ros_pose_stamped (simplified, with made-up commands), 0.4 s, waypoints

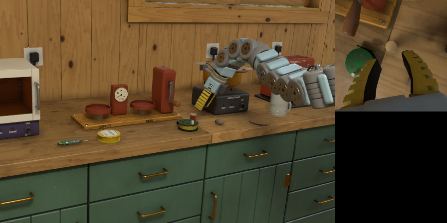R 870 67 73, 37 24 -90, 54 -84 0, 45. Camera -519 1060 550, 82 -49 -29, -50 -86 6
pose: {position: {x: 0.8704, y: 0.0672, z: 0.0729}, orientation: {x: -0.936, y: -0.271, z: -0.214, w: 0.064}}
gripper: {position: 0.0450}

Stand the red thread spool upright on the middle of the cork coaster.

pose: {position: {x: 0.8767, y: 0.0668, z: 0.0750}, orientation: {x: -0.936, y: -0.271, z: -0.215, w: 0.061}}
gripper: {position: 0.0442}
